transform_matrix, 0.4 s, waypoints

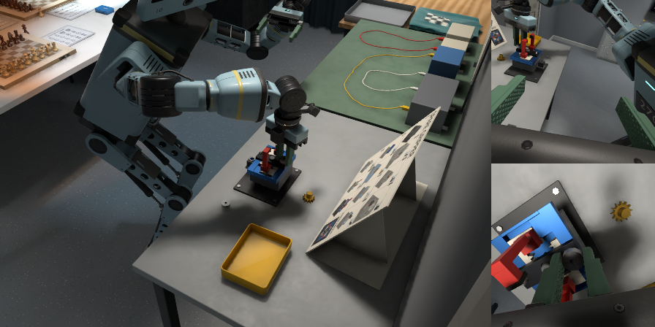R 556 -394 108, 0 0 -100, 80 -60 1, 24. L 462 67 261, -27 -94 -21, -96 27 4, 110. Base. Camera 610 -1293 870, -13 74 -66, 98 18 0
right matrix: 0.604 0.797 0.003 0.556 0.797 -0.604 -0.004 -0.394 -0.001 0.005 -1.000 0.108; gripper: 0.024
left matrix: -0.021 -0.963 -0.268 0.462 -0.214 0.266 -0.940 0.067 0.977 0.038 -0.211 0.261; gripper: 0.110
base: 0.000 0.000 0.000

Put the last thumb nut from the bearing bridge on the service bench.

right matrix: -0.162 0.987 0.005 0.556 0.987 0.162 0.000 -0.394 -0.001 0.005 -1.000 0.108; gripper: 0.014
